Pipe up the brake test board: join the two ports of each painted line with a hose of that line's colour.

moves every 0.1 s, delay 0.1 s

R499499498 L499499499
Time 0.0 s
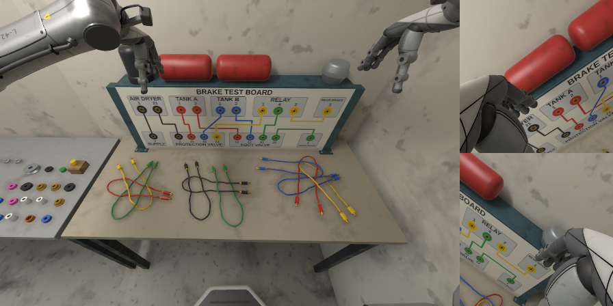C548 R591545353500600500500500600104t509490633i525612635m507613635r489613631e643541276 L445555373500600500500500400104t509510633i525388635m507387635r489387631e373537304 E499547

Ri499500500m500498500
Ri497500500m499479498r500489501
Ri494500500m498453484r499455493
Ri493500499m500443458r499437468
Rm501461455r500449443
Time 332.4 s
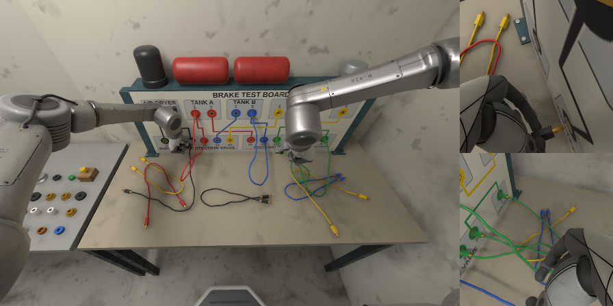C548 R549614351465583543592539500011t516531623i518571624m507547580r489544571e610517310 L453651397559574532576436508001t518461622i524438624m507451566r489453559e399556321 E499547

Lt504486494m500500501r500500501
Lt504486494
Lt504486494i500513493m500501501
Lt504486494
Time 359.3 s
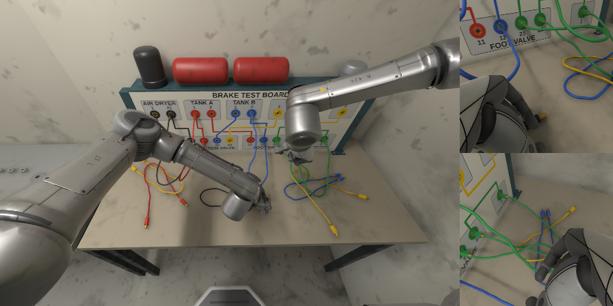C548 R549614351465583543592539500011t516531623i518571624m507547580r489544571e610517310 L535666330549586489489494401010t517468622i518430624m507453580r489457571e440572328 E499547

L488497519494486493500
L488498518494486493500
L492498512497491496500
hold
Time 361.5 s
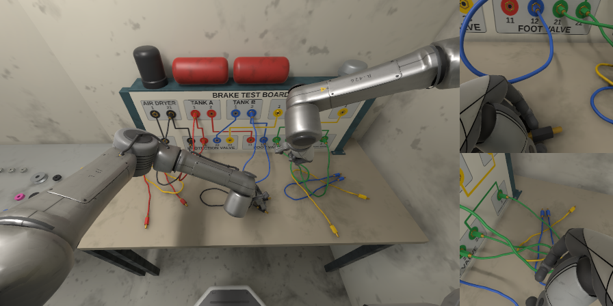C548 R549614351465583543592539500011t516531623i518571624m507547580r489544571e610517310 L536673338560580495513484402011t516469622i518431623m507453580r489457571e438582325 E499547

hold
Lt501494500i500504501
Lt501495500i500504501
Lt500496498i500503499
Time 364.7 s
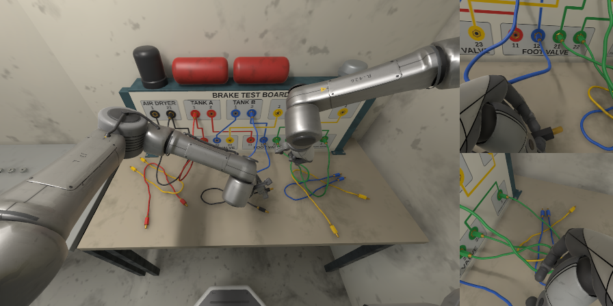C548 R549614351465583543592539500011t516531623i518571624m507547580r489544571e610517310 L535651338561579496517482403000t518461623i519438624m507452568r489454560e434567329 E499547

L486444500496490497500t503477489
L485446501496490497500t503477490
L484445501496490497500t503477490
L482446500496491497500t503477489
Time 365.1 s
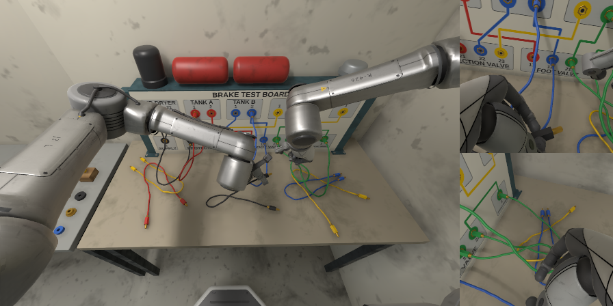C548 R549613351465583543592539500011t516531623i518571624m507547580r489544571e610517310 L530628339564576501530476408000t518461623i519438624m507452568r489454560e427553330 E499547

L481446500496491497500t503477489
L481446500496491496500t503478489
L481446500497491496500t503478490
L480447501497491497500t503478490e478467491
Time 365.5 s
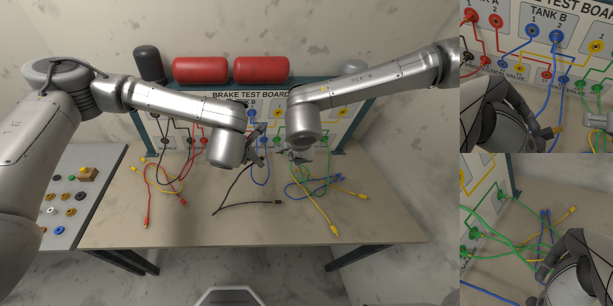C548 R549613351465583543592539500011t516531623i518571624m507547580r489544571e610517310 L522606340567574506541470414000t518461623i519438624m507452568r489454560e419539329 E499547

L479446501497491497500t503477490e478465488
L479446501497490496500t503477490
L480447500497490496500t503478489
L480446500498491496500t503478489
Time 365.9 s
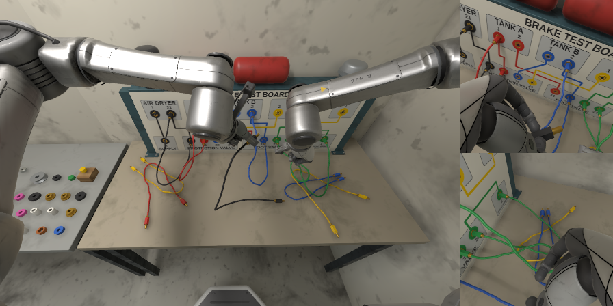C548 R549613351465583543592539500011t516531623i518571624m507547580r489544571e610517310 L513582341570570514552463423000t518461623i519438624m507452568r489454560e408522323 E499547

L480447500498491496500t503478489
L481446501498490495500t502478490
L482446501498489495500t502478490
L483446500498489495500t502478490e487475484
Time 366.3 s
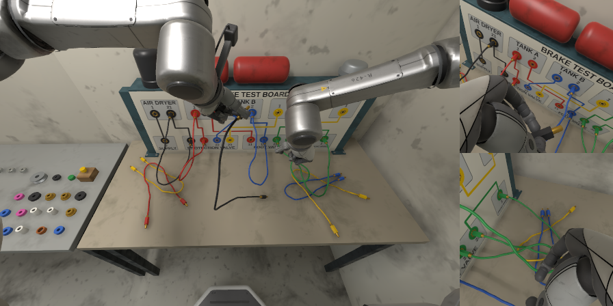C548 R549613351465583543592539500011t516531623i518571624m507547580r489544571e610517310 L507563342572567520558459430000t518461623i519438624m507452568r489454560e402514318 E499547

L485446499498488495500t502478489e489474484
L488445499498488494500t502478489
L491452499499490495500t502478489
L495462499500494497500t502478490
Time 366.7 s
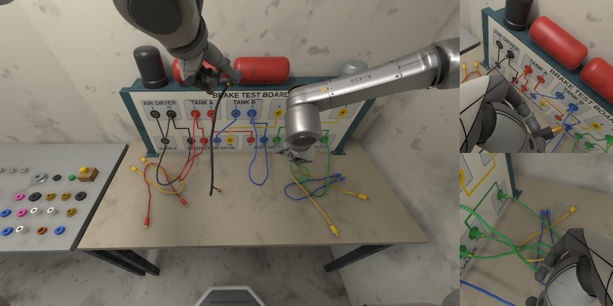C548 R549614351465583543592539500011t516531623i518571624m507547580r489544571e610517310 L500538343572561532566451443000t518461623i519438624m507452568r489454560e397502310 E499547

L498477499t502478490
Lt502478490
Lt502478489
Lt502478489
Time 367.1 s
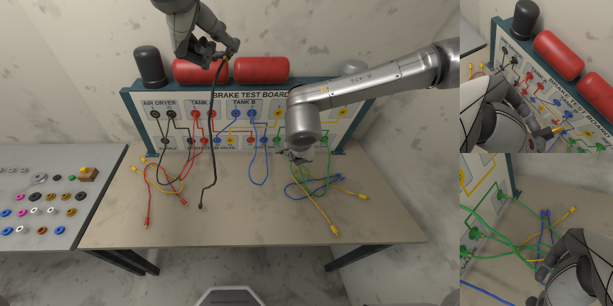C548 R549614351465583543592539500011t516531623i518571624m507547580r489544571e610517310 L499530343572560534567450446000t518461623i519438624m507452568r489454560e398500309 E499547

Lt502478489
Lt502478490
Lt502478490
L500499498t502478490
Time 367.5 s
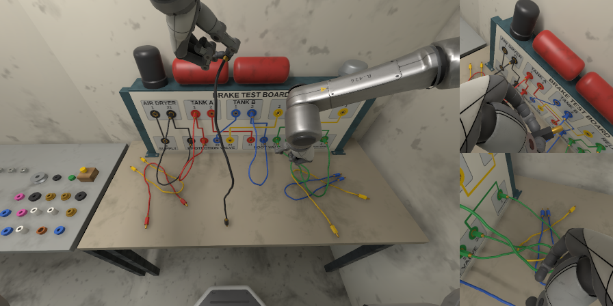C548 R549614351465583543592539500011t516531623i518571624m507547580r489544571e610517310 L499530343572560534567450446000t518461623i519438624m507452568r489454560e398500309 E499547

Lt502478489
Lt502478489
Lt502478489
Lt502478490
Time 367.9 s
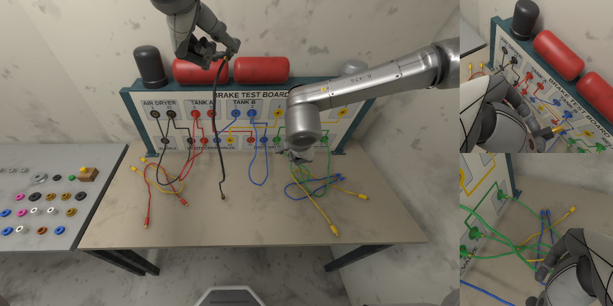C548 R549614351465583543592539500011t516531623i518571624m507547580r489544571e610517310 L499530343572560534567450446000t518461623i519438624m507452568r489454560e398500309 E499547

Lt502478490
Lt502478490
Lt502478489
Lt502478489
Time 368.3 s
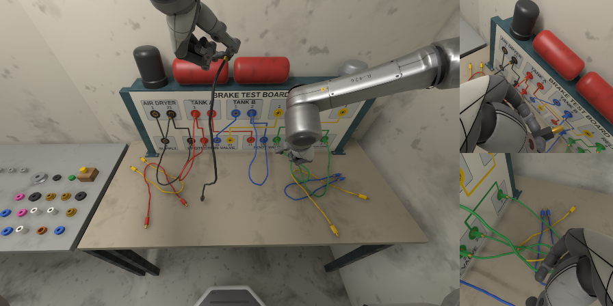C548 R549614351465583543592539500011t516531623i518571624m507547580r489544571e610517310 L499530343572560534567450446000t518461623i519438624m507452568r489454560e398500309 E499547

Lt502478489
Lt502478490
Lt502478490
Lt502478489
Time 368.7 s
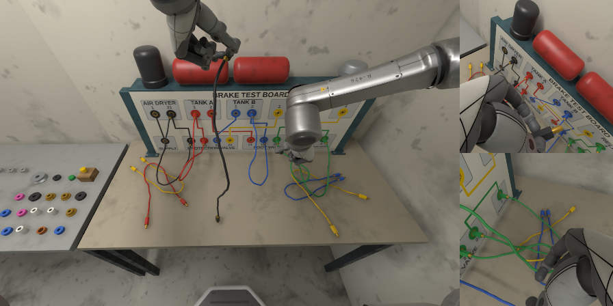C548 R549614351465583543592539500011t516531623i518571624m507547580r489544571e610517310 L499530343572560534567450446000t518461623i519438624m507452568r489454560e398500309 E499547

Lt502478489
Lt502478489
Lt502478490
Lt502478490
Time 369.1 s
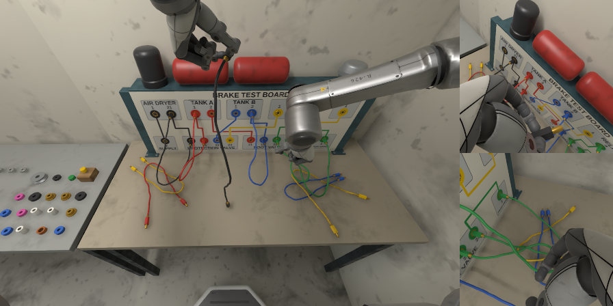C548 R549614351465583543592539500011t516531623i518571624m507547580r489544571e610517310 L499530343572560534567450446000t518461623i519438624m507452568r489454560e398500309 E499547

Lt502478489
Lt502478489
Lt502478489
Lt502478490
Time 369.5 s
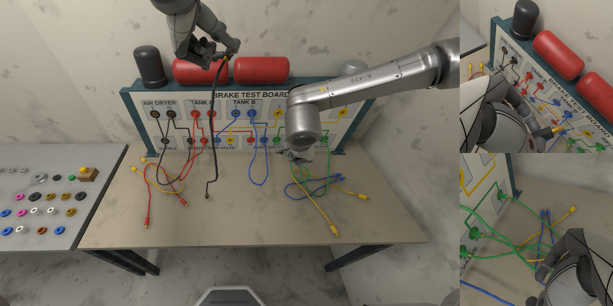C548 R549614351465583543592539500011t516531623i518571624m507547580r489544571e610517310 L499530343572560534567450446000t518461623i519438624m507452568r489454560e398500309 E499547

Lt502478490
Lt502478489
Lt502478489
Lt502478489
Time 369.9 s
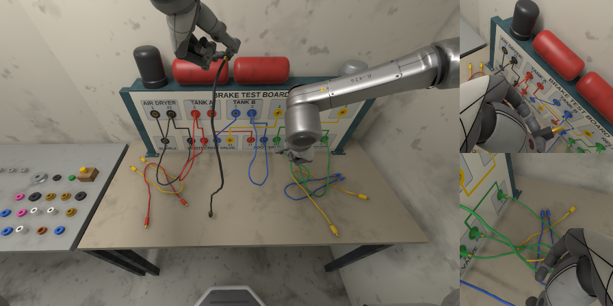C548 R549614351465583543592539500011t516531623i518571624m507547580r489544571e610517310 L499530343572560534567450446000t518461623i519438624m507452568r489454560e398500309 E499547

Lt502478490
Lt502478490
Lt502478489
Lt502478489
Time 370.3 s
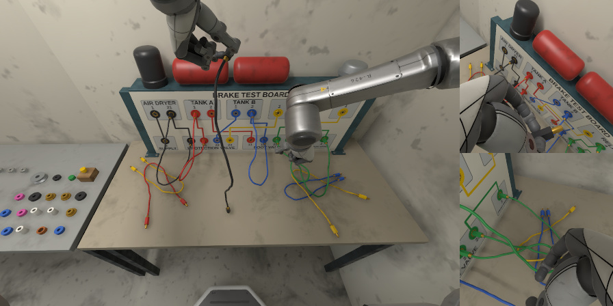C548 R549614351465583543592539500011t516531623i518571624m507547580r489544571e610517310 L499530343572560534567450446000t518461623i519438624m507452568r489454560e398500309 E499547

Lt502478489
Lt502478490
Lt502478490
Lt502478489
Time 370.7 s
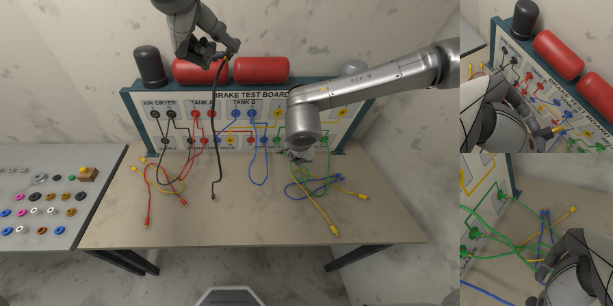C548 R549614351465583543592539500011t516531623i518571624m507547580r489544571e610517310 L499530343572560534567450446000t518461623i519438624m507452568r489454560e398500309 E499547

Lt502478489
Lt502478489
Lt502478490
Lt502478490
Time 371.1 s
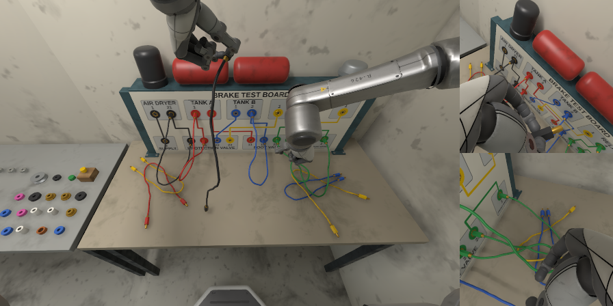C548 R549614351465583543592539500011t516531623i518571624m507547580r489544571e610517310 L499530343572560534567450446000t518461623i519438624m507452568r489454560e398500309 E499547

Lt502478489
Lt502478489
Lt502478489
Lt502478489
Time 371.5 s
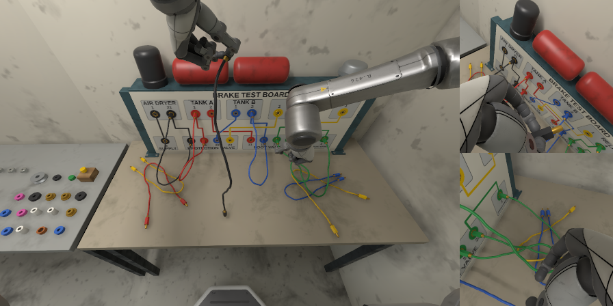C548 R549614351465583543592539500011t516531623i518571624m507547580r489544571e610517310 L499530343572560534567450446000t518461623i519438624m507452568r489454560e398500309 E499547

Lt502478490
Lt502478490
Lt502478489
Lt502478489
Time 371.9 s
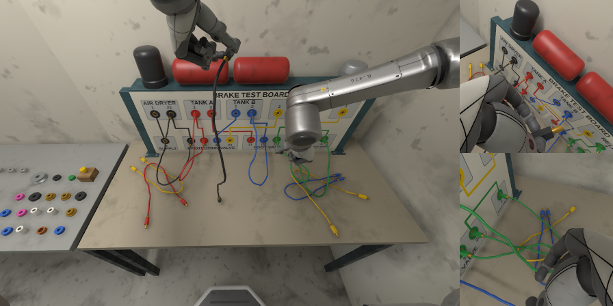C548 R549614351465583543592539500011t516531623i518571624m507547580r489544571e610517310 L499530343572560534567450446000t518461623i519438624m507452568r489454560e398500309 E499547

Lt502478489
Lt502478489
Lt502478490
Lt502478490
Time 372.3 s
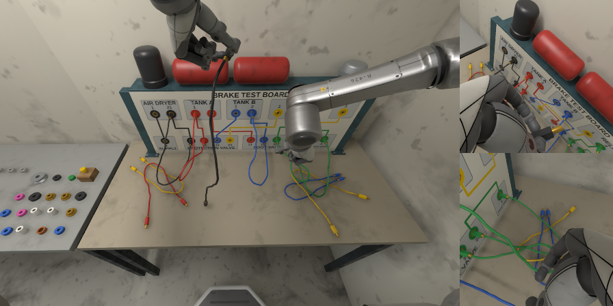C548 R549614351465583543592539500011t516531623i518571624m507547580r489544571e610517310 L499530343572560534567450446000t518461623i519438624m507452568r489454560e398500309 E499547

Lt502478489
Lt502478489
Lt502478489
Lt502478490
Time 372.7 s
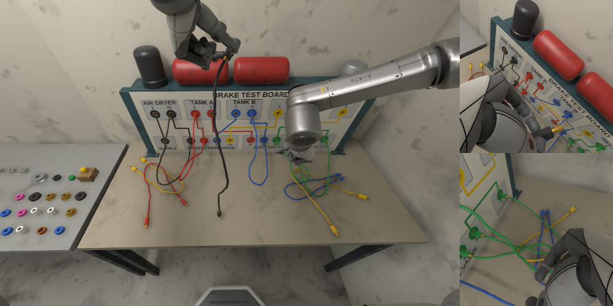C548 R549614351465583543592539500011t516531623i518571624m507547580r489544571e610517310 L499530343572560534567450446000t518461623i519438624m507452568r489454560e398500309 E499547

Lt502478490
Lt502478490
Lt502478489
Lt502478489
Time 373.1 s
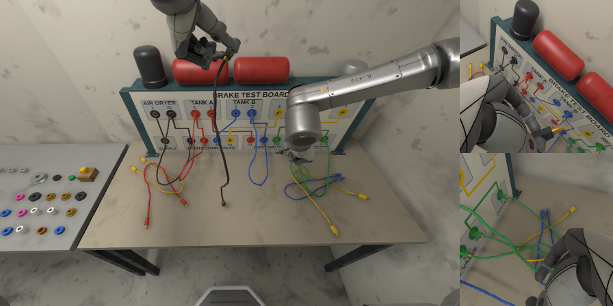C548 R549614351465583543592539500011t516531623i518571624m507547580r489544571e610517310 L499530343572560534567450446000t518461623i519438624m507452568r489454560e398500309 E499547

Lt502478490
Lt502478490
Lt502478490
Lt502478490
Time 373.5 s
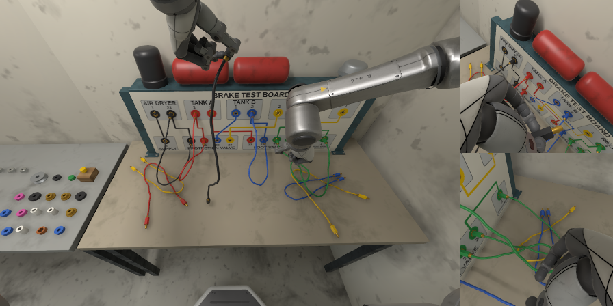C548 R549614351465583543592539500011t516531623i518571624m507547580r489544571e610517310 L499530343572560534567450446000t518461623i519438624m507452568r489454560e398500309 E499547

Lt502478490
Lt502478489
Lt502478489
Lt502478490
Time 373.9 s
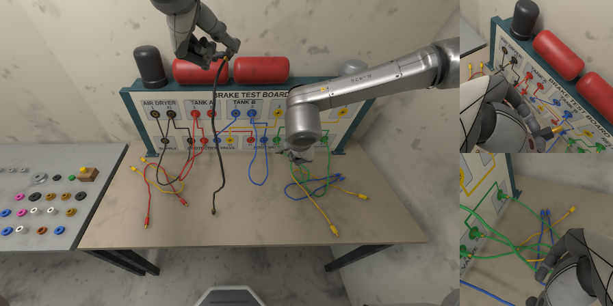C548 R549614351465583543592539500011t516531623i518571624m507547580r489544571e610517310 L499530343572560534567450446000t518461623i519438624m507452568r489454560e398500309 E499547

Lt502478490
Lt502478490
Lt502478490
Lt502478490
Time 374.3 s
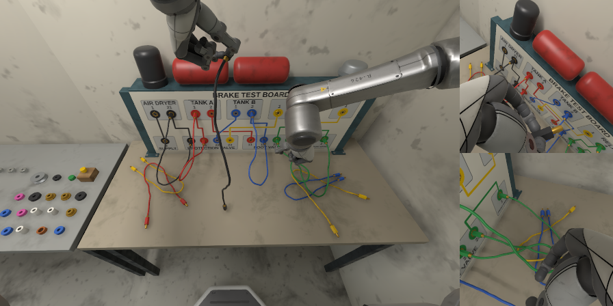C548 R549614351465583543592539500011t516531623i518571624m507547580r489544571e610517310 L499530343572560534567450446000t518461623i519438624m507452568r489454560e398500309 E499547

Lt502478490
Lt502478490
Lt502478490
Lt502478490
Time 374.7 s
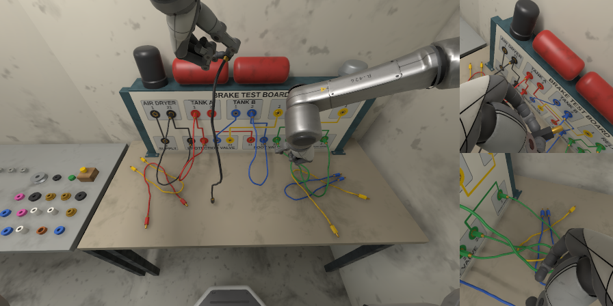C548 R549614351465583543592539500011t516531623i518571624m507547580r489544571e610517310 L499530343572560534567450446000t518461623i519438624m507452568r489454560e398500309 E499547

Lt502478490
Lt502478490
Lt502478490
Lt502478490
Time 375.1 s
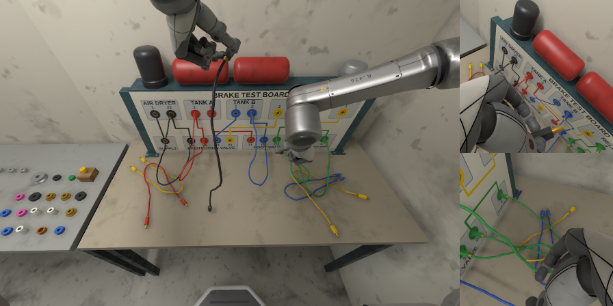C548 R549614351465583543592539500011t516531623i518571624m507547580r489544571e610517310 L499530343572560534567450446000t518461623i519438624m507452568r489454560e398500309 E499547

Lt502478490
Lt502478490
Lt502478490
Lt502478490
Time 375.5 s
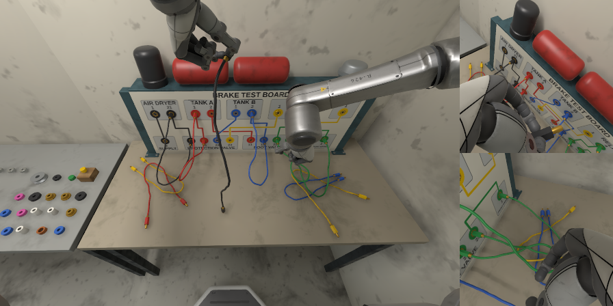C548 R549614351465583543592539500011t516531623i518571624m507547580r489544571e610517310 L499530343572560534567450446000t518461623i519438624m507452568r489454560e398500309 E499547

Lt502478490
Lt502478490
Lt502478490
Lt502478490
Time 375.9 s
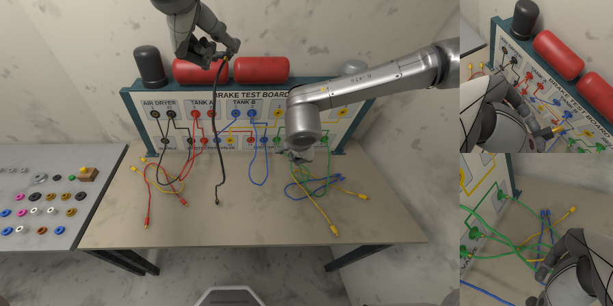C548 R549614351465583543592539500011t516531623i518571624m507547580r489544571e610517310 L499530343572560534567450446000t518461623i519438624m507452568r489454560e398500309 E499547

Lt502478490
Lt502478490
Lt502478490
Lt502478490
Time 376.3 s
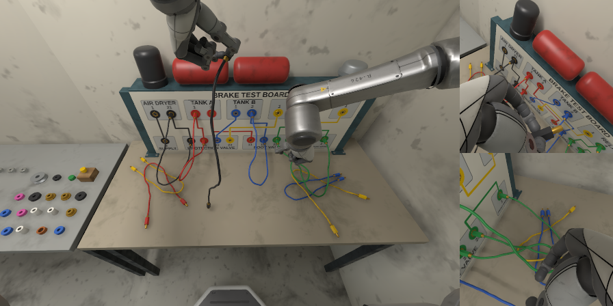C548 R549614351465583543592539500011t516531623i518571624m507547580r489544571e610517310 L499530343572560534567450446000t518461623i519438624m507452568r489454560e398500309 E499547

Lt502478490
Lt502478490
Lt502478490
Lt502478490
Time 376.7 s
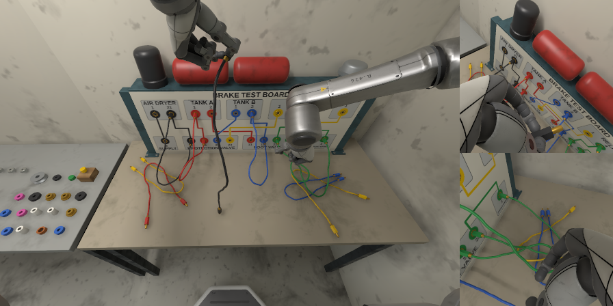C548 R549614351465583543592539500011t516531623i518571624m507547580r489544571e610517310 L499530343572560534567450446000t518461623i519438624m507452568r489454560e398500309 E499547

Lt502478490
Lt502478490
Lt502478490
L498499498t502478490
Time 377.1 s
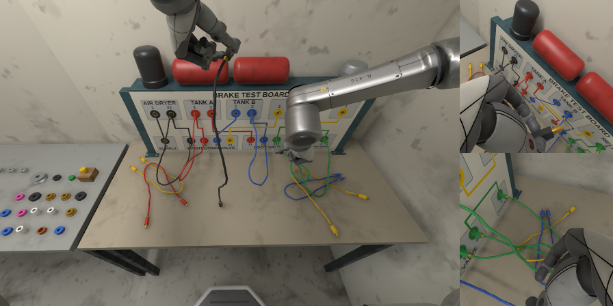C548 R549614351465583543592539500011t516531623i518571624m507547580r489544571e610517310 L499530343572560534567450446000t518461623i519438624m507452568r489454560e398500309 E499547

L488500497t502478490
L476503495t502478490
L459506493499499500500t502478490
L448509492499499501500t502478490
